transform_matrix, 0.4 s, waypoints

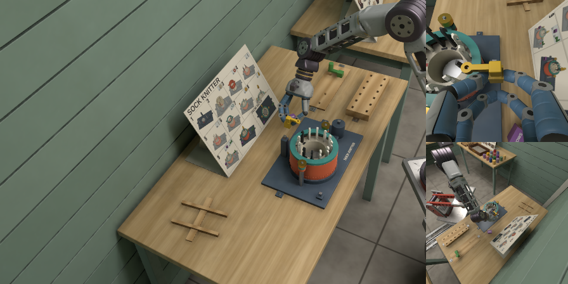R 781 -260 141, 37 48 -80, 81 -58 3, 15, tips 18 -16 145, 18 15 145, -18 5 144, -18 -4 144. Camera 1029 940 1335, 2 -69 -72, -99 8 -10
matrix: 0.455 0.811 0.368 0.781 0.657 -0.585 0.477 -0.260 0.602 0.025 -0.798 0.141; gripper: 0.015; thumb: 0.018 -0.016 0.145; index: 0.018 0.015 0.145; middle: -0.018 0.005 0.144; ring: -0.018 -0.004 0.144

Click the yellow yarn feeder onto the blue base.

matrix: 0.451 0.809 0.378 0.798 0.620 -0.588 0.519 -0.231 0.642 0.000 -0.767 0.139; gripper: 0.000; thumb: 0.019 0.015 0.126; index: 0.018 -0.029 0.115; middle: -0.018 -0.036 0.111; ring: -0.018 0.036 0.111
